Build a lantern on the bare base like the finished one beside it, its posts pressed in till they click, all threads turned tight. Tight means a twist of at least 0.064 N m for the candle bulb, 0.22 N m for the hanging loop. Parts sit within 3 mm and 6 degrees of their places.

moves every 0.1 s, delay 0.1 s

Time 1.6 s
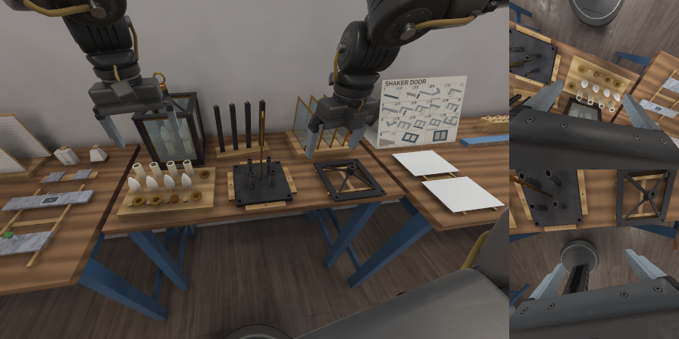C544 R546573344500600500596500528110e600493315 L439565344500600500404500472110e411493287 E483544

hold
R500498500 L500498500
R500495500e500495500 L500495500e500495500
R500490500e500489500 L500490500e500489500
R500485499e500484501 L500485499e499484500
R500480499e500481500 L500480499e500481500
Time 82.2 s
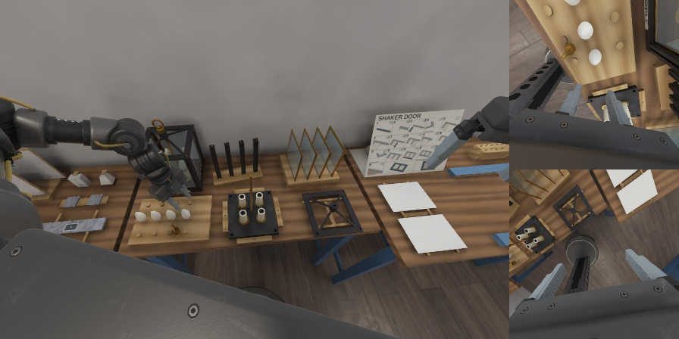C552 R597571306500600500597500475110e629491252 L433658336525596487546500589045e371557323 E514552

L492529502499491497500
L498524501
L501513501
L500505500
hold
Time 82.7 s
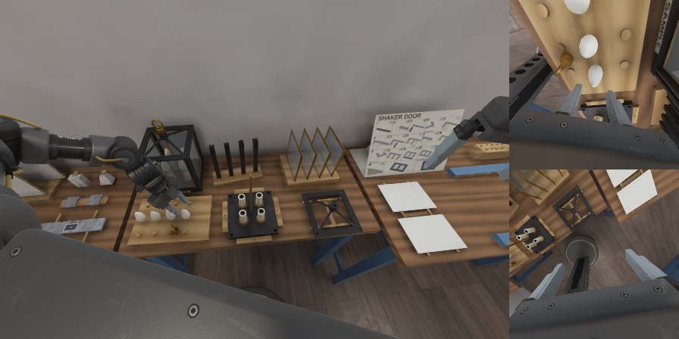C552 R597571306500600500597500475110e628491252 L429670336531594488536500593045e367564319 E514552

hold
hold
L500513499e505505504
L500526499e509511507
L499533499
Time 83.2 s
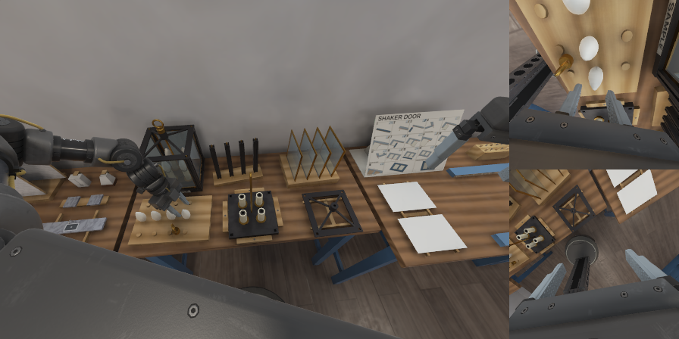C552 R597571306500600500597500475110e628491252 L429675336530595488536500593045e370567321 E514552

L499531500
L499522500
L500511500
hold
hold
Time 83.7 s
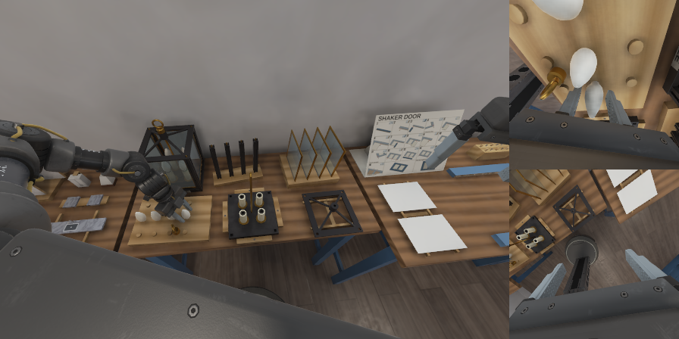C552 R597571306500600500597500475110e628491252 L429685336531594488536500593045e373572322 E514552

L500499500500500500481
L500500500
hold
hold
hold
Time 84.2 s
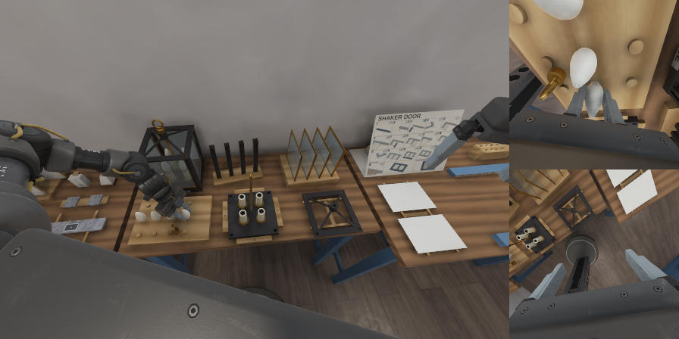C552 R597571306500600500597500475110e628491252 L429685336531594488536500593031e373572322 E514552

hold
L500485500
L503471501
L520462506500503500500
L539463511500508500500e520484522
L553467516500511500500e536486534
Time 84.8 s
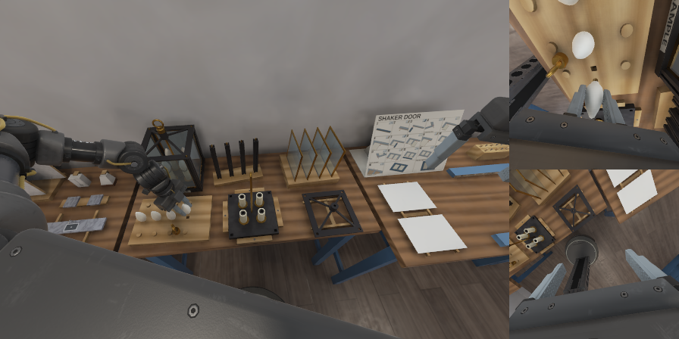C552 R597571306500600500597500475110e629491253 L437672339530595487540500592031e375566325 E514552

L559474518500513500500e545488537
L561479519500515500500
L561480519500516500500
L561481518500516500500
L561481517500516499500
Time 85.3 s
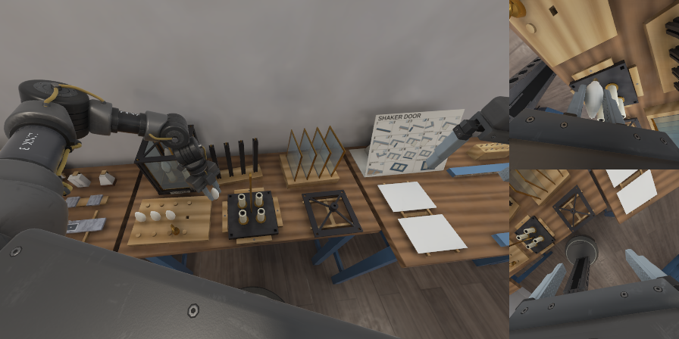C552 R597571306500600500597500475110e628491252 L464661347526595480561500579031e395561339 E514552

L561482516501515499500e564488522
L562483515501515499500
L558487511501512500500
L553492504500510500500
L537505495500507500500
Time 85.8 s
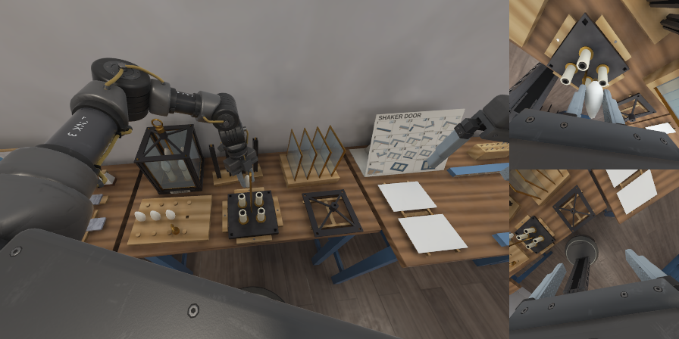C552 R597570306500600500597500475110e628490252 L498652354520594474580499560031e433556350 E514552

L521516488500505499500
L508519491
L501515496
L499510500501500500500
L500506500
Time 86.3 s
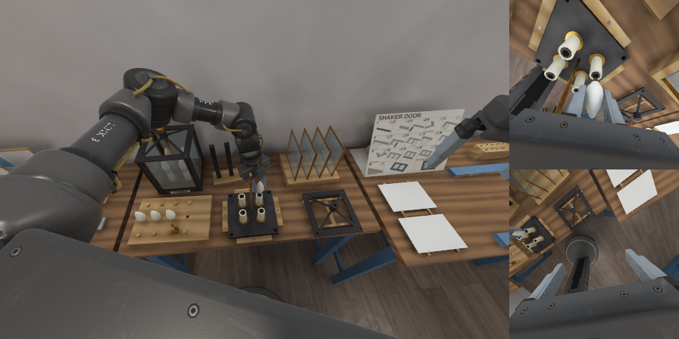C552 R597570306500600500597500475110e628490252 L504659351520594474583498556031e441561349 E514552

hold
hold
hold
hold
L499500500499500500500
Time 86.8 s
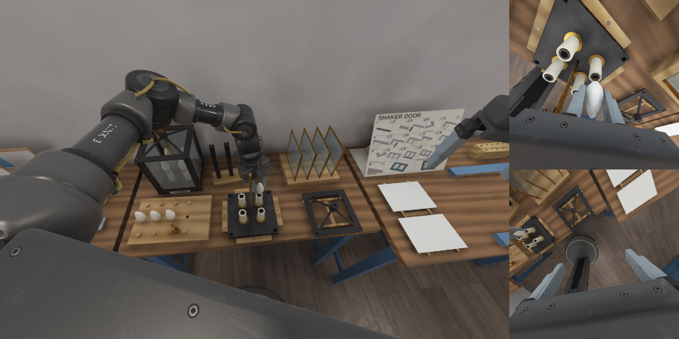C552 R597570306500600500597500475110e628490252 L504660351520595474583498556031e440562349 E514552

hold
hold
hold
L500501500
L499503500
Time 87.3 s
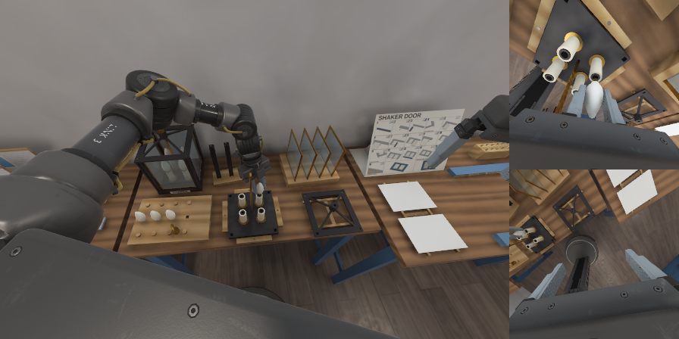C552 R597570306500600500597500475110e628490252 L504660351519594473583499556031e441562349 E514552

L499505500
L499506500
hold
L500501500
hold
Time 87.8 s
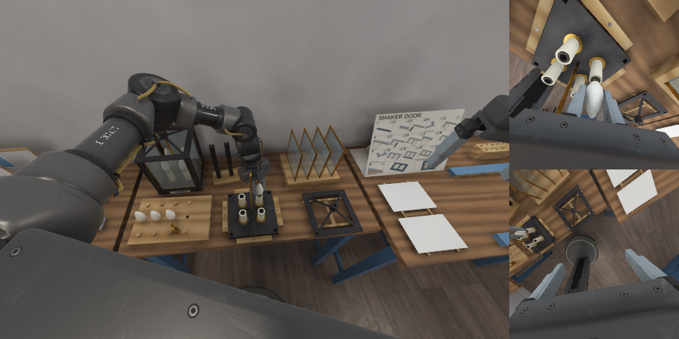C552 R597570306500600500597500475110e628490252 L504662351520594473583499556031e441563349 E514552

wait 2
L500502500
L500504500500504500500
L499504499500525500500e528491499
L499502500500546500500
L498502500501558501500e559490491
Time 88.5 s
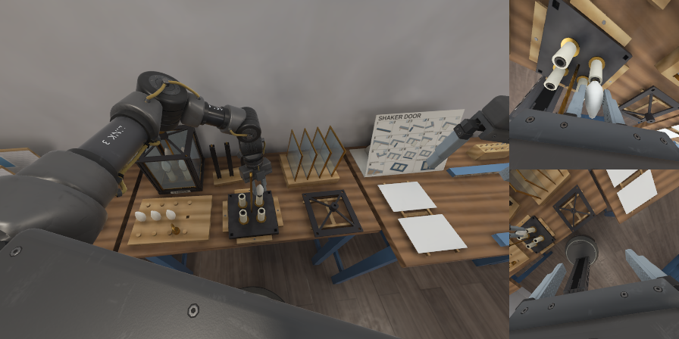C552 R597571306500600500597500475110e629491252 L504663351510594468596499527031e452561348 E514552

L498501501501561501500e557502487
L498501501501560500500e549506486
L498501501500560500500e543503483
L498501501500561500500e537501485
L499501502500560500500
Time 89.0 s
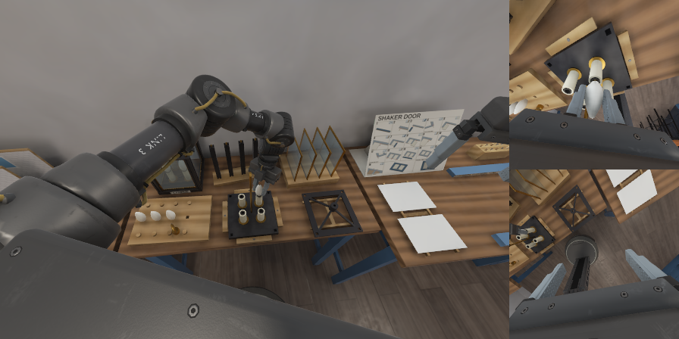C552 R597571306500600500597500475110e628491252 L503663351476594477568499427031e476561341 E514552

L499501502500560500500e517494492
L499501502500560500500e506496497
L499501502500560500500
L499501502499557500500e495492503
L500501502499543500500
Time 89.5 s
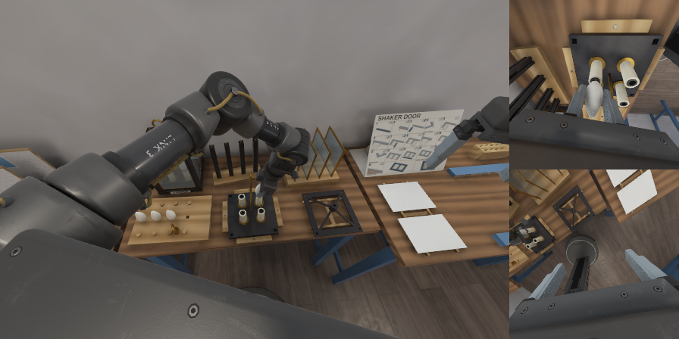C552 R597571306500600500597500475110e628491253 L503664352469594511467500406031e480557339 E514552

L500501502500526500515e493498503
L500501501500511500500
L500501501499503500500
hold
L499500500500496500500
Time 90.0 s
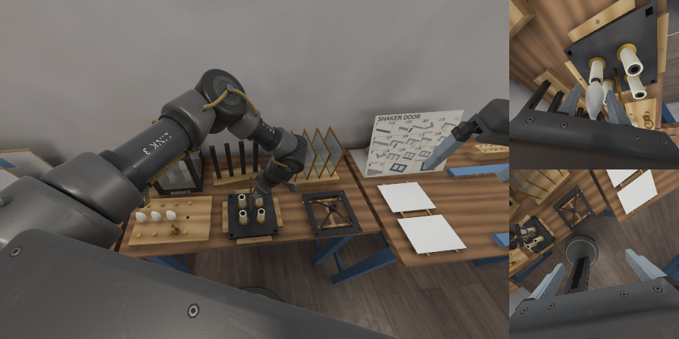C552 R597572306500600500597500475110e628491252 L503665352472594517445499416046e479557340 E514552

L499499499500476500500
L499499498500454500500
L500500498500441500500
L500501499500440500500e499516500
L500500499500440500500e493509502
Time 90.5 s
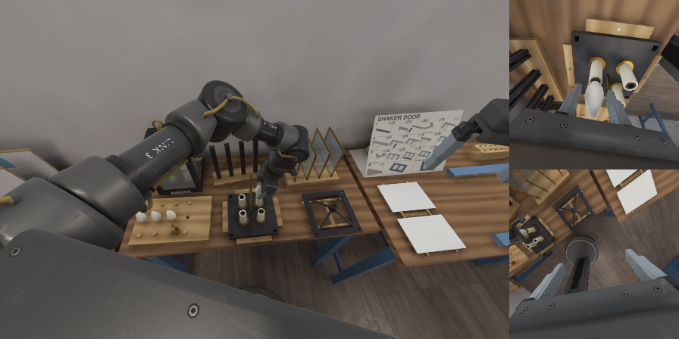C552 R597571306500600500597500475110e628491252 L503664351468594493519499402046e479564339 E514552

L500499499500440500500e486506506
L500499498500441500500e476505509
L500500498500440500500
L500500500500441500500e456506514
L500500500500440500500
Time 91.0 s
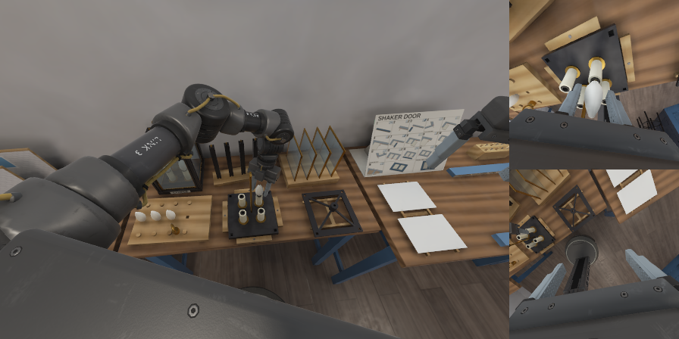C552 R597571306500600500597500475110e628491252 L503664351488594469592500462046e469566343 E514552

L501500499500440500500
L501500500500441500500
L501499500500448499500e445518501
L501499500500458499481
L501499500500476500500
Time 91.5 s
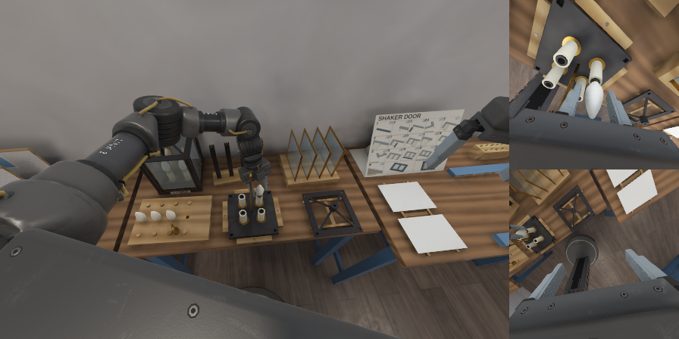C552 R597571306500600500597500475110e629491252 L504663351521594475579499562046e437575347 E514552

hold
hold
hold
hold
hold
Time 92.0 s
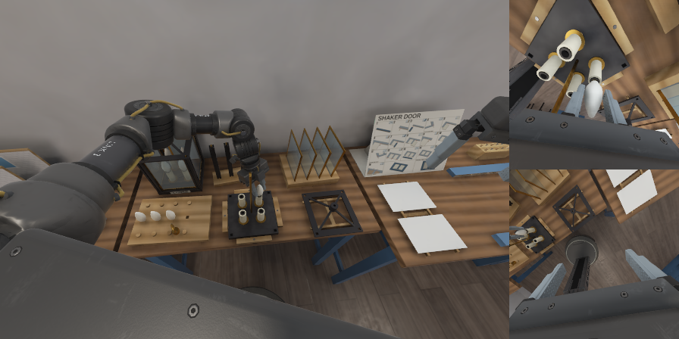C552 R597571306500600500597500475110e628491252 L504663351523594476574499568031e435576347 E514552

hold
L500500500500503500500
L499500500500522500495
L499500500500543500500
L499500500500553500500
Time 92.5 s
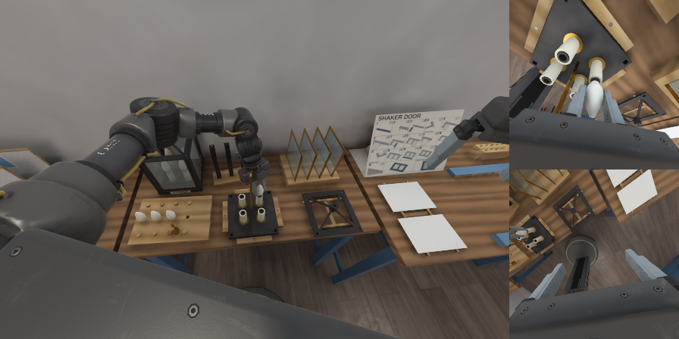C552 R597571306500600500597500475110e628491252 L504663351515594470591500542031e444573347 E514552

L499500500501555500500
L498500500501556500500
L498500501501556500500e553481488
L498500501500555499500
L499500501500555499500
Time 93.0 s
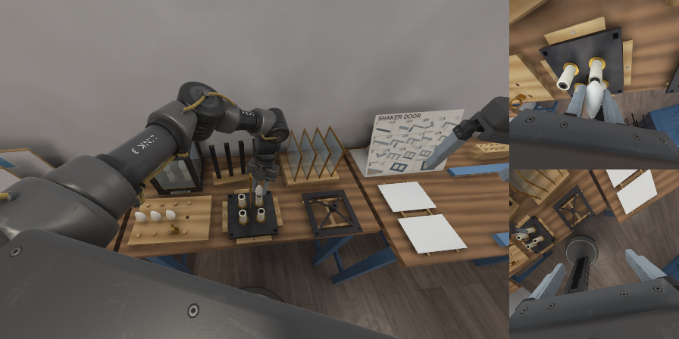C552 R597571306500600500597500475110e628491252 L503664351483594471585499447031e471564343 E514552

L499500502500556500500
L499500502500556500500e520489490
L499500502500555499500e509493497
L499500502500554500500e502494499
L499500502500555500500e499493502
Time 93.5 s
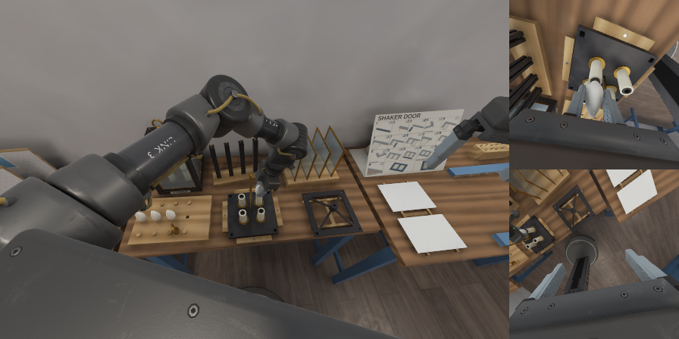C552 R597571306500600500597500475110e628491252 L503664351467594499500500400031e481559339 E514552

L500500502500552500500e494495504
L500500502500537500500
L500500501499520500515
L500500501500508500500
L500500501500502500500
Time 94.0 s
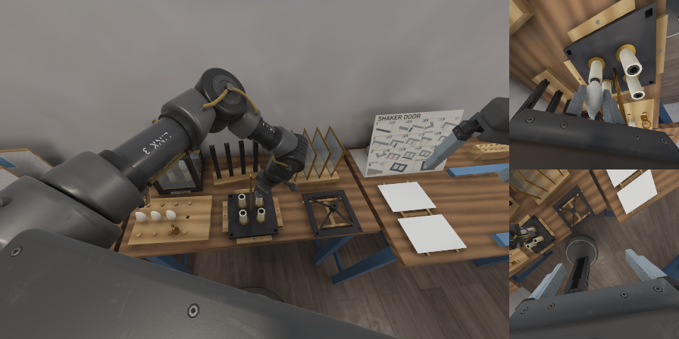C552 R597571306500600500597500475110e628491252 L503664352472594518445500416042e479556340 E514552

hold
hold
hold
hold
L499500499500476500500
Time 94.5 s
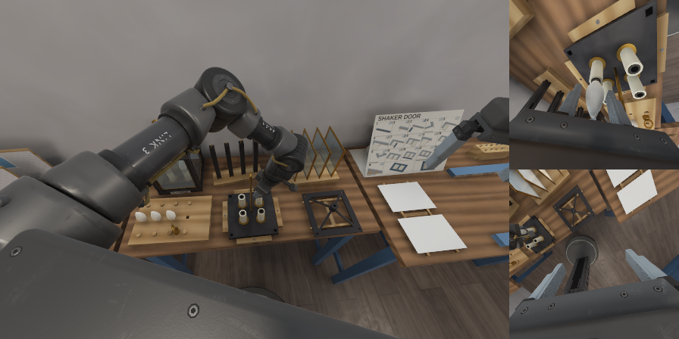C552 R597571306500600500597500475110e628491252 L503664352472594518445499416046e479556340 E514552

L499500499500452500500
L500500499500440500500
L500500499500439500500e498517500
L500500498500440500500e493510502
L500500498500440500500e486507505
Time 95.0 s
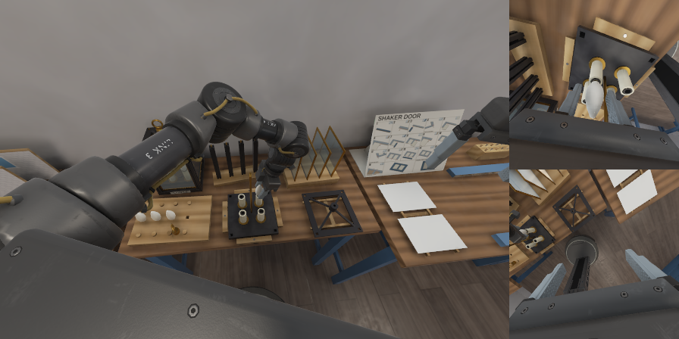C552 R597571306500600500597500475110e628491252 L503664351470594486540499408046e478564339 E514552

L500500499500440500500e477505509
L500500499500441500500
L500500500500440500500e454506514
L501500500500440499500
L501500499500440500500
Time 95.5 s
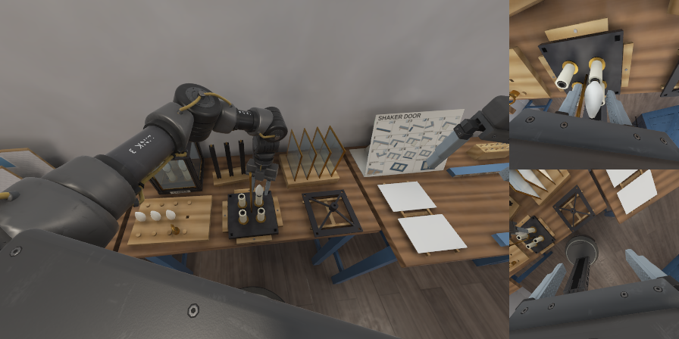C552 R597571306500600500597500475110e628491252 L504664351498594467600499492046e459568346 E514552

L500500499500441500500e438520506
L501499500500452500500
L500500500500465500481
L501500500500482500500
L501500500500494500500
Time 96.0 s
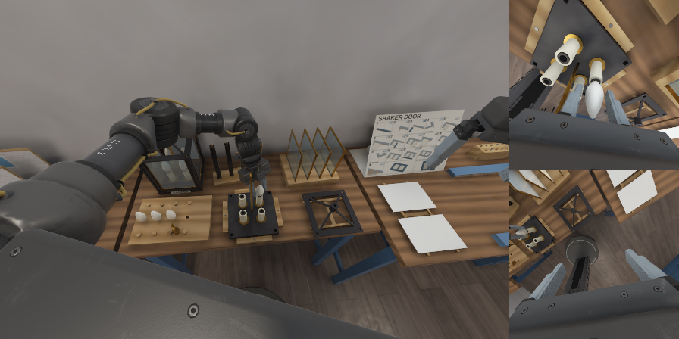C552 R597571306500600500597500475110e629491252 L504664351521594475579499562031e438576347 E514552

hold
L500500499500504500500
L500500499500524500495
L500500498499547500500
L499501498500559500500e560477498
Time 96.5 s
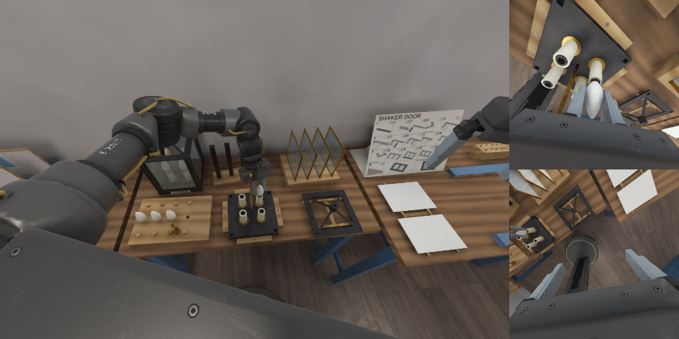C552 R597571306500600500597500475110e629491252 L504664351512594469594499533031e447572347 E514552

L499501499500560500500
L498500499501561500500
L498500500501561500500
L498500500500561500500
L498500500500560500500
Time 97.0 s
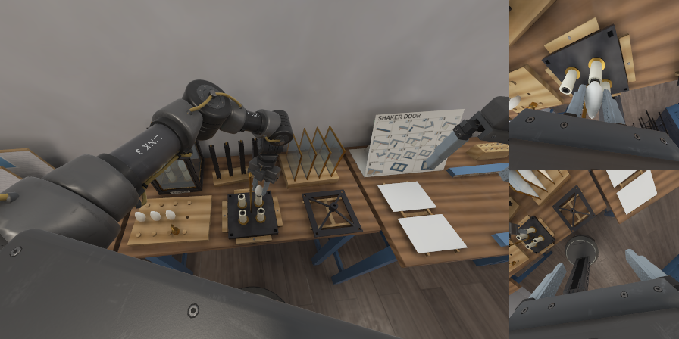C552 R597571306500600500597500475110e628491252 L503664351478594475573499432031e475563341 E514552

L498500501500560500500e522490491
L498500501500561500500e513491495
L498500502500561500500e503492499
L498500502500558500500e497494503
L499500502500547501500e493497503
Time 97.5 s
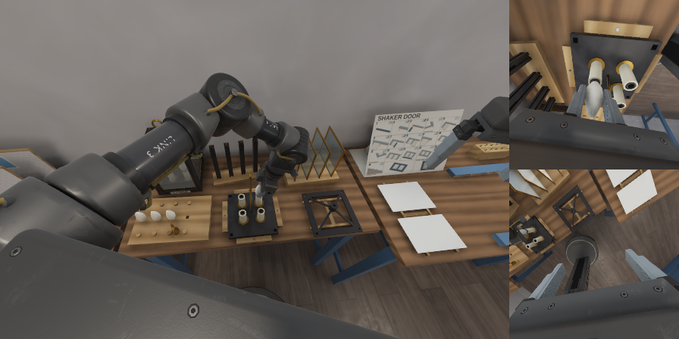C552 R597571306500600500597500475110e628491252 L503664351468594505483499401031e481559339 E514552

L499500502500533501515
L499500502500518500500
hold
hold
L500500499500496500500
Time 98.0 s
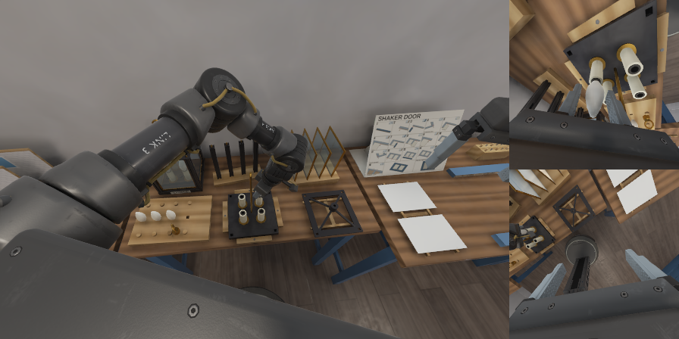C552 R597571306500600500597500475110e628491252 L503664352472594518445499416046e479557340 E514552

L499500499500476500500
L499500499500454500500
L500500499500442500500
L500500498500439500500e499516500
L499500499500439500500e495511503
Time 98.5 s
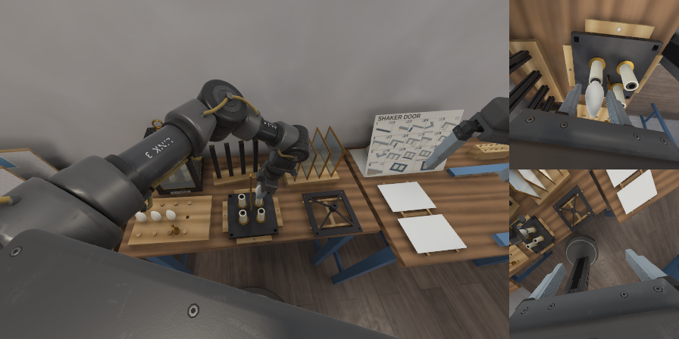C552 R597571306500600500597500475110e628491252 L503664351468594493519499402046e479564339 E514552

L500500499500440500500e487506505
L500500498500441500500
L500500498500441500500e467506513
L500500499500440500500
L501500500500440500500
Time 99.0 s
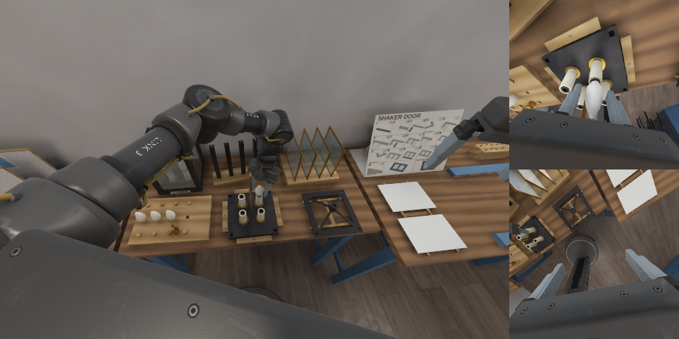C552 R597571306500600500597500475110e628491252 L503664351491594468596500471046e465567344 E514552

L501500500500440500500
L501500500500442499500
L501499500500453499500
L500499500500466500481
L501500500500482500500
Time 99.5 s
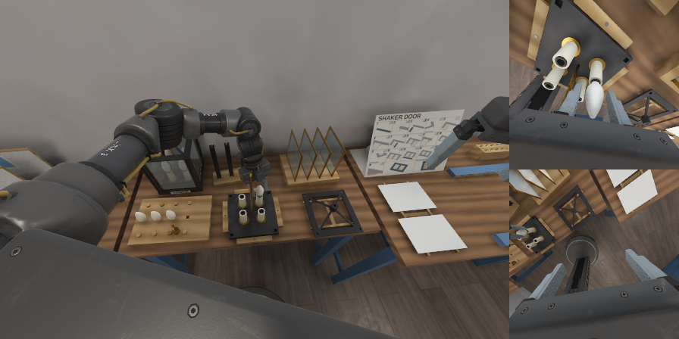C552 R597571306500600500597500475110e629491252 L504664351520594474581499558046e439577347 E514552

hold
hold
hold
L500500500500500500500
L500500500500500500495
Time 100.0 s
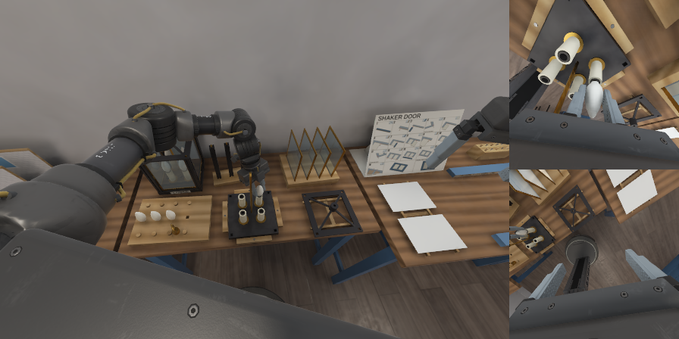C552 R597571306500600500597500475110e628491252 L504664351521594475578499562031e436578346 E514552

hold
hold
L500501499500524500500
L499501499500548500500
L499501499500559501500e562475498
L499501499501560501500
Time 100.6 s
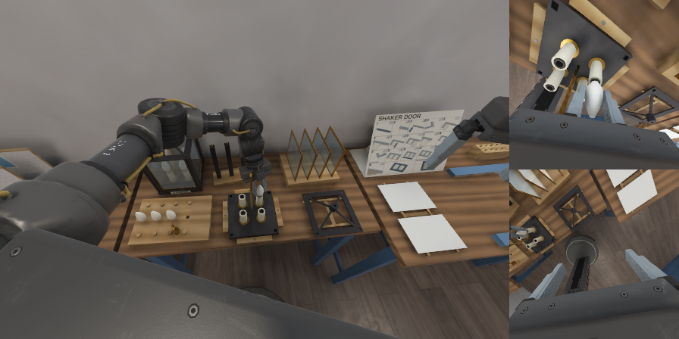C552 R597571306500600500597500475110e629491252 L504664351509594468597499524031e453572346 E514552

L498501499501561500500
L498501500500561500500
L498500500500560500500
L498500501500560500500
L498500501500559500500
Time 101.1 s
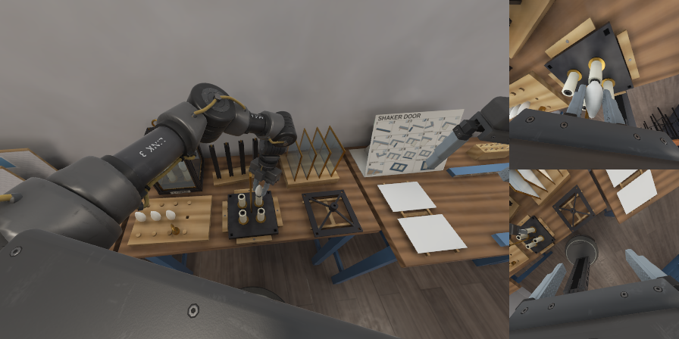C552 R597571306500600500597500475110e628491252 L503664351475594478565499424031e477563340 E514552

L498500502500559500500e513485494
L498500502500560500500e505490499
L499500502500558500500e496492502
L499500502500548500500e494495504
L499500502500533500515
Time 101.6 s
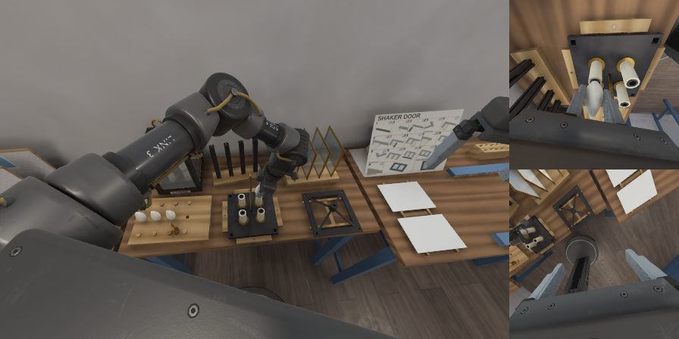C552 R597571306500600500597500475110e628491252 L503664351469594511465499406031e480558340 E514552

L499500502500517500500
hold
hold
L501500499500496500500
L500500499500476500500
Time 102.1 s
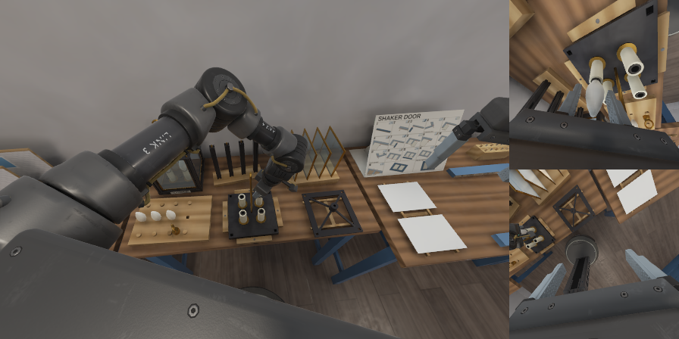C552 R597571306500600500597500475110e628491252 L503665352472594518445499416046e479557340 E514552

L500500498500454500500
L499500499500442500500
L499501498500439500500
L499501499500439500500e492512502
L500500499500440500500e487505505
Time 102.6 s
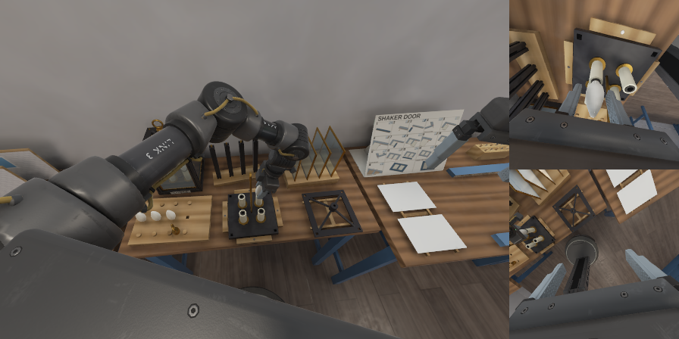C552 R597571306500600500597500475110e628491252 L503665351468594493519499402046e478564339 E514552

L500499499500441500500
L501499498500440500500e466506513
L500500499500440500500
L501501500500440500500
L500501500500440500500
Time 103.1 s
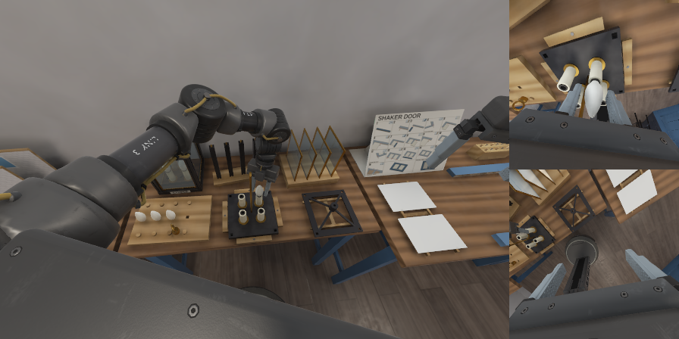C552 R597571306500600500597500475110e628491252 L503664351494594467598499482046e458570346 E514552

L501500500500442500500
L501499500500448500500
L501499500500459500481
L501499500500476499500
hold
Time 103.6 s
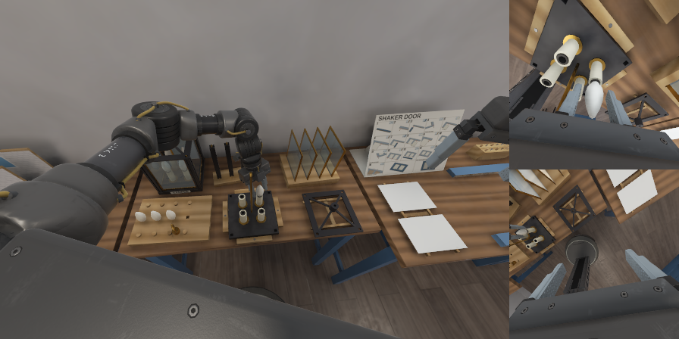C552 R597571306500600500597500475110e629491252 L504664351522594476576499565042e435579346 E514552

hold
hold
hold
L500501499500504500495
L500501499500522500500e522487504
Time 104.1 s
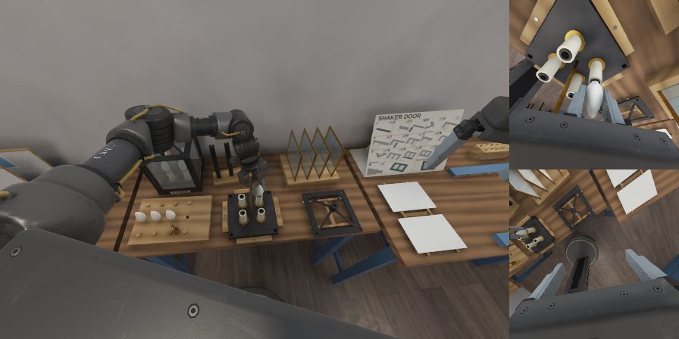C552 R597571306500600500597500475110e628491252 L504664351523594476574499568031e435579346 E514552

L499501499500543501500
L499501499500554501500
L499501499501555500500e558476497
L499501499501555500500
L498501500501555500500
